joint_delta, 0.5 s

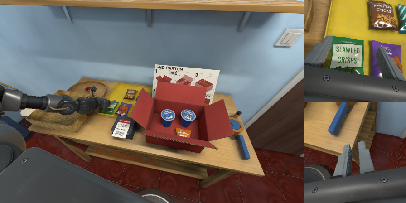R joints 39 100 -78 112 -4 16 -111, 422 -507 143, 63 46 -62, 59 -81 0, 14. L joints 82 76 -126 108 7 -33 -83, 553 501 85, 80 4 -60, 5 -100 0, 80. Torso joints 756. Base. Head 20 46. Camera 126 27 653, 66 23 -72, 34 -94 0

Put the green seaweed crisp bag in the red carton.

R500500499500501501500500 L393451539423562520488500 B500500500 E499499
